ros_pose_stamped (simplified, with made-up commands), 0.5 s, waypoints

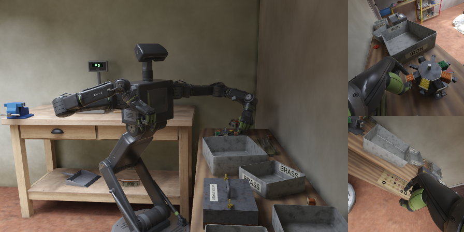R 339 -310 214, -1 0 -100, 87 50 -1, 13, tips 15 27 124, 15 67 126, 7 43 74, -10 40 66, -21 39 60. L 447 312 81, -28 -22 -93, -61 80 0, 8, tips 15 -31 124, 17 -63 126, 7 -45 63, -10 -43 56, -22 -42 51. Base. Camera 1338 -1224 562, -66 72 -21, 74 67 -2
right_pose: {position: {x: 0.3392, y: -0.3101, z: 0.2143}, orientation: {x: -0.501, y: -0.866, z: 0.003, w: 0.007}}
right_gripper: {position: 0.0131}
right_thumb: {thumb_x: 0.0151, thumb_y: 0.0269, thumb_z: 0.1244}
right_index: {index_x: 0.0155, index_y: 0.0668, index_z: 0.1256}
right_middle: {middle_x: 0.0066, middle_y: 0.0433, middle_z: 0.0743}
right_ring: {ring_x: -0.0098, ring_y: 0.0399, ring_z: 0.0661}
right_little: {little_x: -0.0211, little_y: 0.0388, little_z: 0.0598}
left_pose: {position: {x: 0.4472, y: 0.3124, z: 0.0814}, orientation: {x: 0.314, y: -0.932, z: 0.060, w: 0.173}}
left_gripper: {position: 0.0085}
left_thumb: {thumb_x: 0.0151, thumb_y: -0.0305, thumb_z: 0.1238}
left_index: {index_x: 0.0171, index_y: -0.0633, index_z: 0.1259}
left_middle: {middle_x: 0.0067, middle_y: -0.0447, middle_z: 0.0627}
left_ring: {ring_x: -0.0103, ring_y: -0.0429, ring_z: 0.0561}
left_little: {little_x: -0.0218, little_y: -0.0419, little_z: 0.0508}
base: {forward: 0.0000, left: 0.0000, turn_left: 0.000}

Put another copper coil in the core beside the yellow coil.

right_pose: {position: {x: 0.3392, y: -0.3101, z: 0.2143}, orientation: {x: -0.501, y: -0.866, z: 0.003, w: 0.006}}
right_gripper: {position: 0.0130}
right_thumb: {thumb_x: 0.0153, thumb_y: 0.0268, thumb_z: 0.1244}
right_index: {index_x: 0.0159, index_y: 0.0665, index_z: 0.1256}
right_middle: {middle_x: 0.0066, middle_y: 0.0433, middle_z: 0.0740}
right_ring: {ring_x: -0.0099, ring_y: 0.0399, ring_z: 0.0661}
right_little: {little_x: -0.0216, little_y: 0.0386, little_z: 0.0598}
left_pose: {position: {x: 0.4298, y: 0.3006, z: 0.0814}, orientation: {x: 0.303, y: -0.935, z: 0.058, w: 0.174}}
left_gripper: {position: 0.0000}
left_thumb: {thumb_x: 0.0180, thumb_y: -0.0513, thumb_z: 0.1162}
left_index: {index_x: 0.0192, index_y: -0.0421, index_z: 0.1182}
left_middle: {middle_x: 0.0067, middle_y: -0.0447, middle_z: 0.0626}
left_ring: {ring_x: -0.0104, ring_y: -0.0432, ring_z: 0.0560}
left_little: {little_x: -0.0213, little_y: -0.0419, little_z: 0.0507}
base: {forward: -0.0001, left: 0.0000, turn_left: 0.000}
